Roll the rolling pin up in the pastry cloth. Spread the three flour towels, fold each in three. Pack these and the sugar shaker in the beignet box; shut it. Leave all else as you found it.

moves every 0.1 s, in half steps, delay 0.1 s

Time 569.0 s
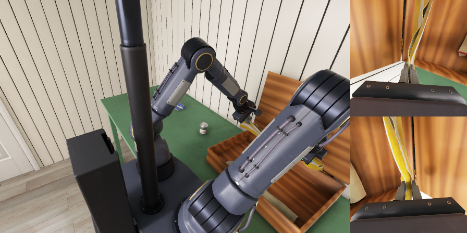C534 R637646389548582531569443544015e568545328 L595646455548582531431558456003e516545407

R544542506502500496500 L543542508502500496500
R541540505 L542540507
R536538506502500496500 L540536504502500496500
R536538506502502496500 L540538504502502496500
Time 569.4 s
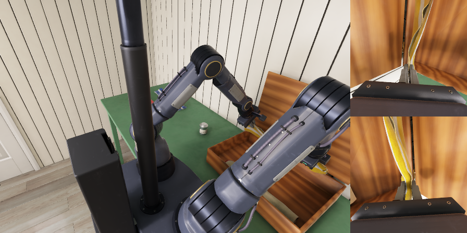C534 R646655390550581532568441543015e577553335 L605655456550581532432559457003e527555408

R539538506502502496500 L541538505502502496500
R539538506 L538538505502500496500
R526534506 L526536506
R514532505502500499500 L514534505
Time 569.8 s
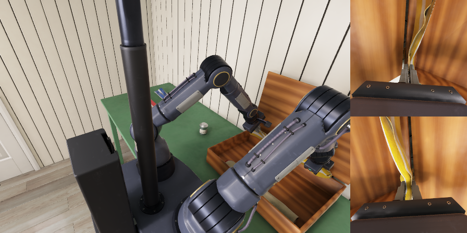C534 R654663392552579532567439542015e582559339 L613663457552579533433561458003e533562409

R506532505 L507532507
R506534508 L507534507
R507534507 L507534507
R509534506 L507534507
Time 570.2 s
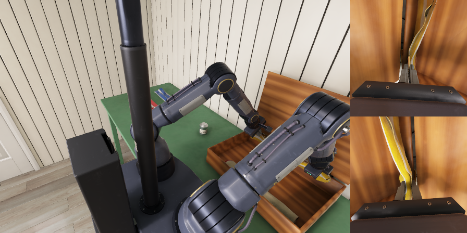C534 R657671393552579533567439542015e585564344 L616671459552579533433562458003e538568411

R509532506 L509532506
R506532505 L506532505
R496526498 L497524500
R486516495 L487516492
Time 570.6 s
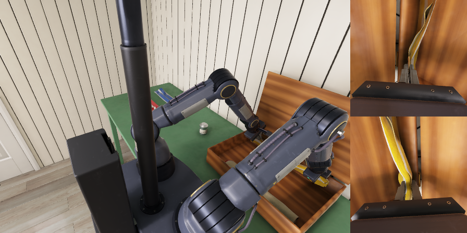C534 R659679394552579533567439542015e587571348 L618678460552579533433561458003e541574413

R481512491 L480512490
R480512490 L480512490
R482514488 L483514490
R482514488 L483514490
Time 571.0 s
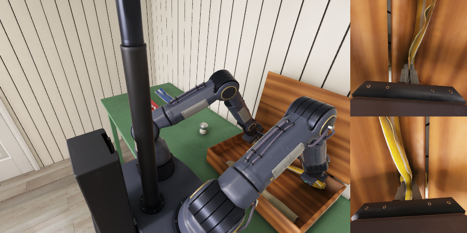C534 R656682393552579533567438542015e585571354 L615682458552579533433562458003e542575413

R483512490 L483512490
R483512490 L483512490
R481514491498500501500 L482514488498500501500
R483514490 L482514488
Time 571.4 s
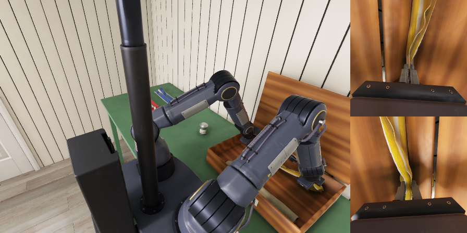C534 R653686390552579533567439542015e582573360 L611686456552579533433561458003e542575412

R482512488497500502500 L483514490498500504500
R480512490 L483514490
R483512490498500504500 L483512490498500504500
R483514490 L481512491
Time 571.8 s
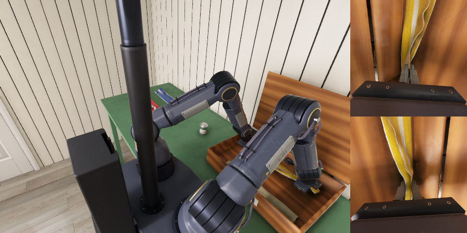C534 R649689388551580531568440543015e581573361 L608689454550581532432559457003e543576412

R482514488500500503500 L483512490498500501500
R480514490498500504500 L481514491498500504500
R484510492 L484512492498500504500
R487508492498500504500 L487508492498500504500
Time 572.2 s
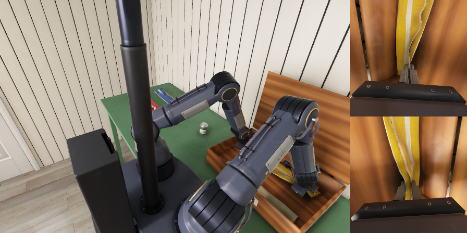C534 R646692386548582530570443544015e581574362 L604692452548582530430557456003e543576412

R487508492498500504500 L487508492498500504500
R487506492498500504500 L486506491497500502500
R485508493498500504500 L486508491497500502500
R487506492497500502500 L488506494498500504500
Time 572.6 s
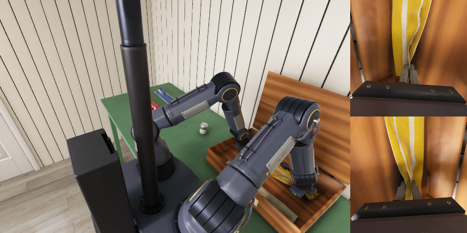C534 R644694385546584529571445544015e582574361 L602694450546584529429555456003e543576412

R491504494 L492504496
hold
hold
hold
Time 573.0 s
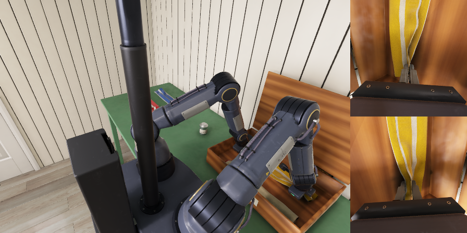C534 R642695384545585528572447545015e582575362 L601695449545585528428553455003e543576412

R497498500 L497498500500500500510
R497496500500500500510 L497496500500500500515
R496496498500500500503 L496496498
R496496498500500500512 L496496498500500500524
L497496500
R497496500500500500511 L497496500500500500509
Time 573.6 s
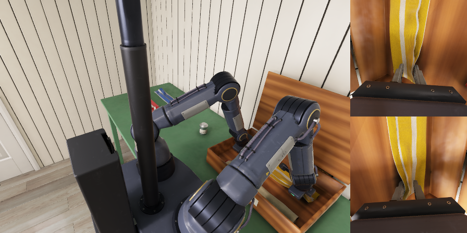C534 R642695383545585528572447545022e582574361 L600695449545585528428553455027e543576412

R496496498
R496496498 L496496498
hold
R496498501
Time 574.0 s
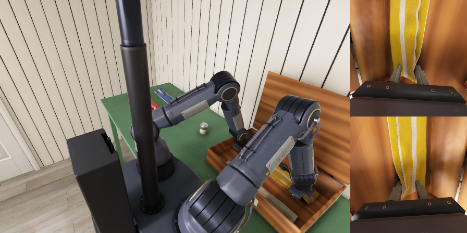C534 R641694383545585528572447545036e581574361 L600694449545585528428553455036e542575411

R490496497500500503500 L490498497498500501500
R486494491496500505500 L484496492496500505500
R485492489496500505500 L483494490496500505500
R483494490496500505500 L483492490496500505500
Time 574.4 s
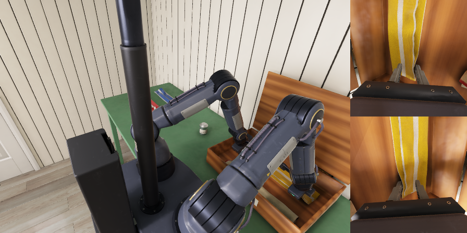C534 R640694382543586527573449546036e582572359 L598694448543586527427550454036e542574412

R481494491496500505500 L483492490496500505500
R483494490496500505500 L483494490496500505500
R480494490497500507500 L482494488495500506500
R482492488496500508500 L483492490496500508500
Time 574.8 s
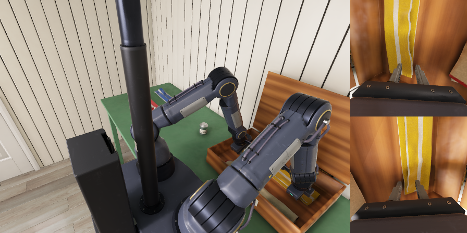C534 R636693380539589524575454547036e583569355 L595693446539589524425546453036e540572412

R484480492492500513500 L487478492494500512500
R491464494489500515500 L491462494491500514500
R496452495489500515500 L492452496488500518500e481474501
R492452496490500517500 L490456497488500518500e486480498
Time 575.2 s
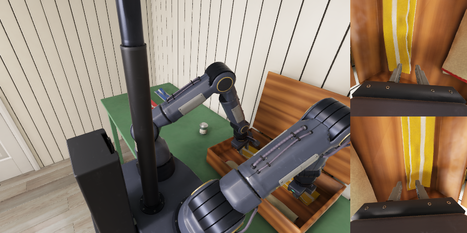C534 R634686378530594518580466550036e588565335 L592686444529594518420534450036e536566412

R490452497490500520500 L492454496488500518500
R490458497488500518500 L493456497490500517500
R493472497494500512500 L494472499493500510500
hold
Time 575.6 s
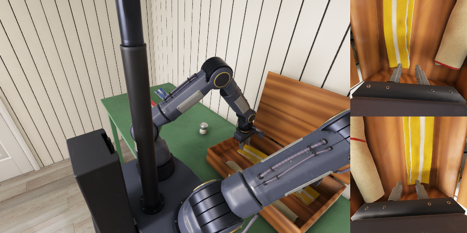C534 R633678378519598511583478552036e590565327 L591678444518598512417522448036e534563412

L497500500
hold
hold
hold
R499480506496500505500 L499478506496500505500
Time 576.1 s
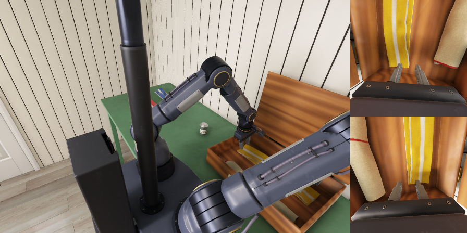C534 R633678377517598511583479552036e590565326 L591678444518598511417521448036e533562413

R501460512493500510500 L501458509494500509500
R501450514493500510500 L502450513494500512500
R498452518493500510497 L500456517494500512500
R492468540494500509500 L492470543493500510500
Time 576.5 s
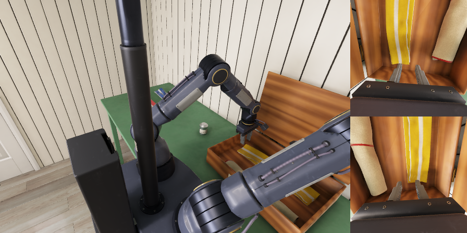C534 R633670380511599507584487553036e589564326 L592669446511599507416513447036e532561414

R487486564494500509496 L484488571494500509496
R483496579494500509500 L480496586496500508500
R484496581496500508500 L480496586495500506494e503526552
R483494576495500506500 L480494581495500506500
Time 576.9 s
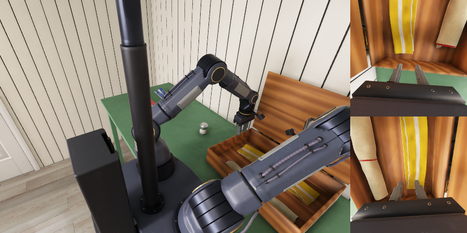C534 R631667394504600502585496553032e590568334 L589667461504600503415505447035e531563423

R486494569496500505500 L481496576496500508500
R490496544498500504500 L486496549
R495498514500500503497 L494498516
hold
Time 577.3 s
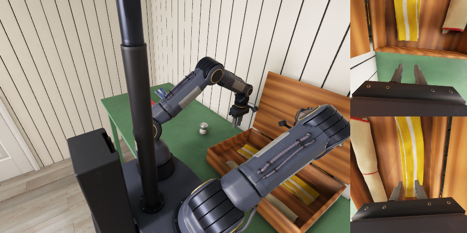C534 R629666406500600500585500553032e591574345 L586666474500600500415500447030e531568433

hold
R500500500
hold
hold
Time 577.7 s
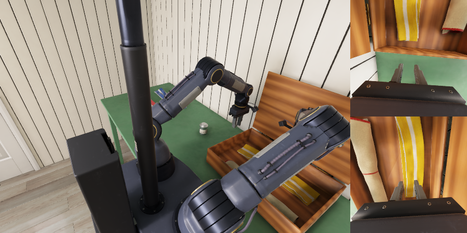C534 R629666406499600500585500553029e591574346 L586666474500600500415500447030e531568433

hold
B500501500
B499504500
B498509500
B496515500
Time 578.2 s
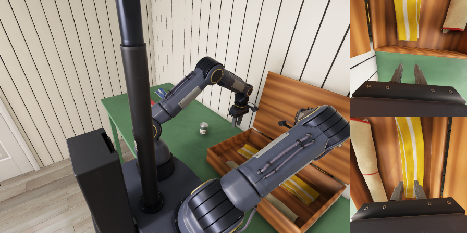C534 R628666407499600500585500553029e590574346 L586666474500600500415500447030e531568433

B495520500
B494524500
B494528500
R497498500 B493533500
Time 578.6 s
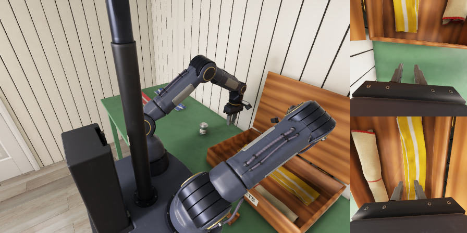C534 R620666414499600500585500553029e582574354 L578666482500600500415500447030e523568441

B491537500
B490541499
B489545499
B488549500
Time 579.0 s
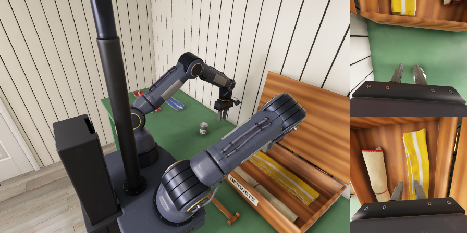C534 R609666425500600500585500553029e573574363 L567666493500600500415500447030e513568450

B487554500
B487557500
B487559500
B485563500
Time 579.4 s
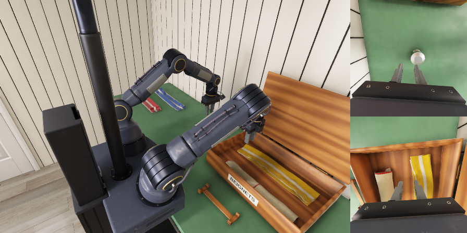C534 R589666444499600500585500553029e551574384 L547666512500600500415500447030e492568472

B485563499
B484565500
B484569500
B483572500
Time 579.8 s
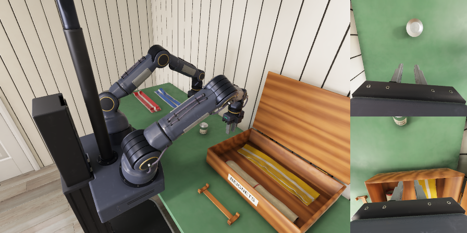C534 R571666462499600500585500553029e536574399 L529666530500600500415500447030e477568486

B484571499
B483572499
B483573500
B482573500
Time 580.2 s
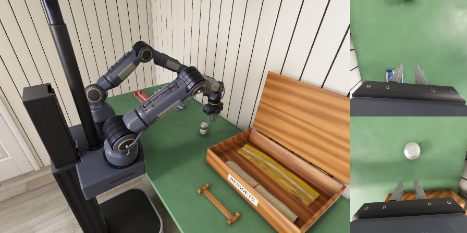C534 R548666484500600500585500553029e513574421 L506666552500600500415500447030e454568509

B482574500
B483571500
B483573500
B484571499
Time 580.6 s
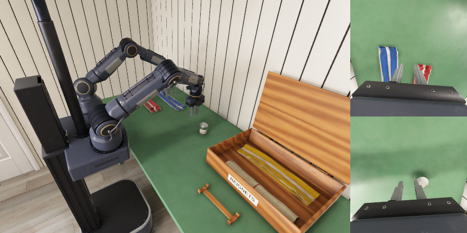C534 R525666507499600500585500553029e490574444 L483666575500600500415500447030e431568531

B484569499
B484568500
B484565500
B485563500
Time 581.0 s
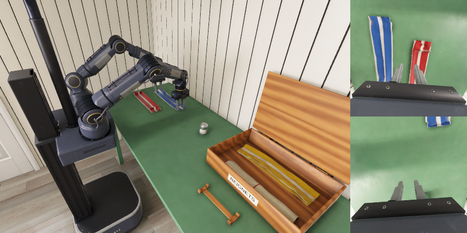C534 R503666529500600500585500553029e467574466 L461666597500600500415500447030e409568553

B486560500
B487557500
B487555499
B488550499
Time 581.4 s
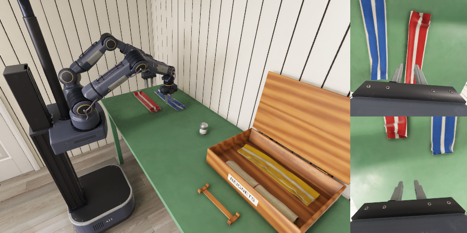C534 R484666547500600500585500552029e448574485 L442666615500600500415500448030e389568572

B489547500
B490543500
B491538500
B492534500
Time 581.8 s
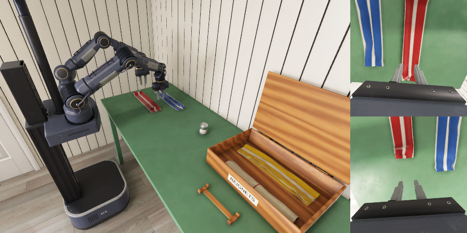C534 R469666561500600500585500552029e433574500 L428666630500600500415500448030e374568587

B493530500
B494526500
B495521500
B496516500
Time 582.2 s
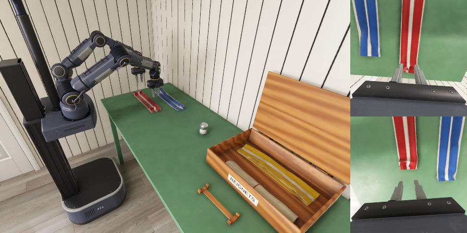C534 R460666571500600500585500552029e423574509 L418666639500600500415500448030e364568597

B497511500
B498506500
hold
hold
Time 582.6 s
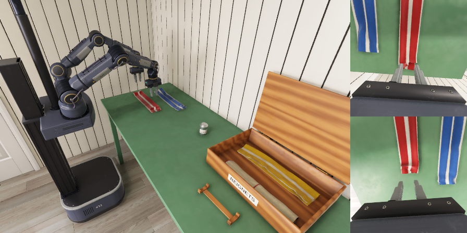C534 R457666573500600500585500552029e419574513 L415666642500600500415500448030e360568601

hold
hold
hold
R493514510500500500514 L499514498500500500514
R486530522498500501527 L502530496498500501527
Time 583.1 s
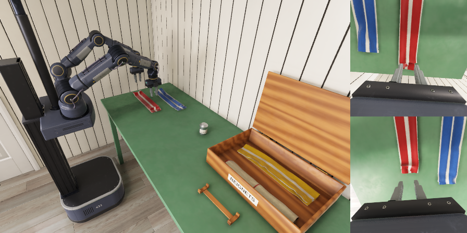C534 R457666573499600500585500552029e419574513 L415666641500600500415500448030e360568601

R485538528 L503538498
R485536528498500501540 L503536498498500501540
R484534526 L502534496500500503500
R484534526500500503532 L503534498500498503537
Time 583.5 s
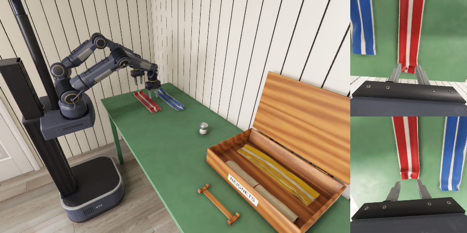C534 R455674579498600499585502552052e419580519 L416674641499600499415499448047e363573602

R485536528 L503536498
R485536528498498501516 L502536496498500501521
R485536528498498501500 L502534496
R486534525498500501513 L502534499498500501514
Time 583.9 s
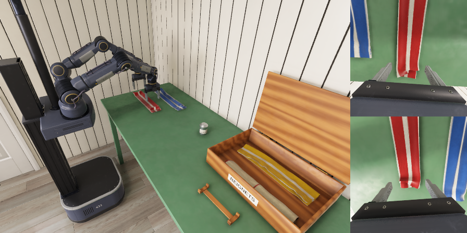C534 R452683586497600498585504553097e419589527 L417683640497600498415496447097e366580604

R486534525 L502536499
R486536525 L502536496500500503500
R490534517501500502500 L502534496
R496530505 L499530498500500500500
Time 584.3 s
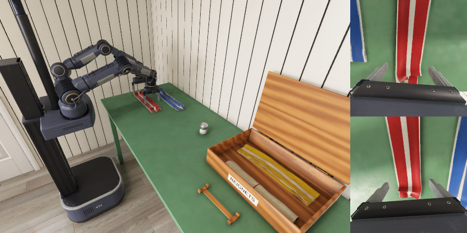C534 R449690591496600497585505553110e418594531 L418690640496600497415495447110e368585605

R499530498 L497530500
R498530497 L499528498
R498522497 L498522497
R498514497 L496514498
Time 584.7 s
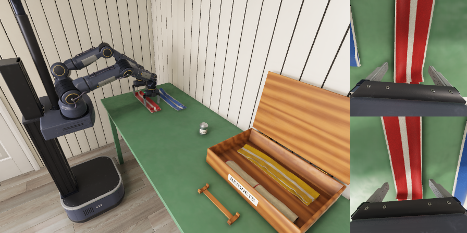C534 R449697592495600497585506553110e418599533 L418697640495600497415495447110e370590606

R495512496 L496512498e506514495
R495512496 L496512498
R498506497 L498506497
hold
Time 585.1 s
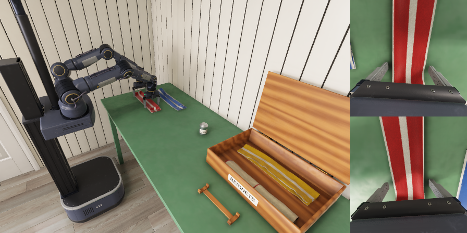C534 R448700591495600497585505553110e418601533 L418700640495600497415495447110e370592605

hold
R490500493 L490500493
R482500488 L482500488
R477498485 L477498485
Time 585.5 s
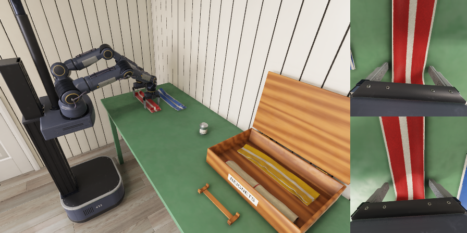C534 R448700591496600498585505553110e419599533 L417700639496600498415495447110e370590605

R477498485 L477498485
R477498485 L478498486
R477498485 L478500486
R469498481 L469500481
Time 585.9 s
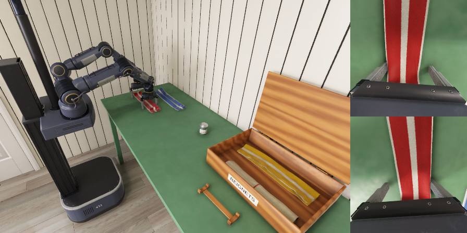C534 R443700588496600498585505553110e419596531 L413700637496600497415495447110e369587604

R460498475 L458498473
R455498471 L453498470
R453498470 L453498470
R455500471 L455500471
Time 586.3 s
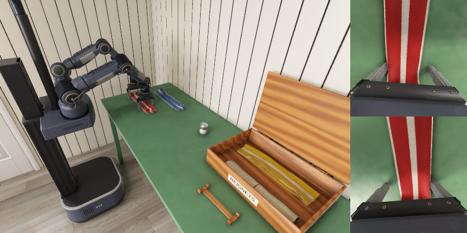C534 R434700582496600498585505553110e418588528 L404700631496600498415495447110e367579602

R455500471 L455500471
R455498471 L455500471
R455498471 L455498471e493482490
R456498473 L452500471e495482489
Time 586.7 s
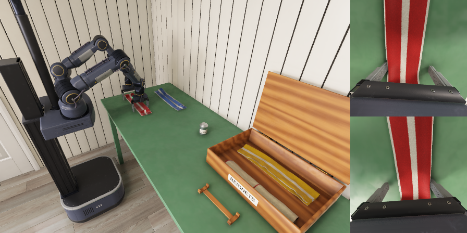C534 R425700576496600498585505553110e415582527 L395700625496600498415495447110e364574601

R453498472 L452500471
R455500471 L455500471
R455500471 L455500471
R455498471 L455498471
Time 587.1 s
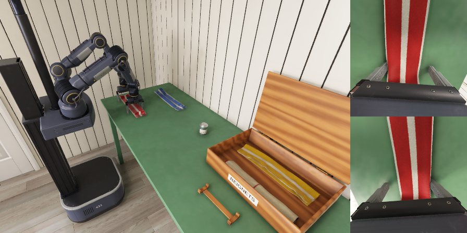C534 R415700570496600498585505553110e412576528 L385700619496600498415496447110e362569600

R453498470 L453498470
R455500471 L455500471
R455500471 L456500473
R455500471 L455500471
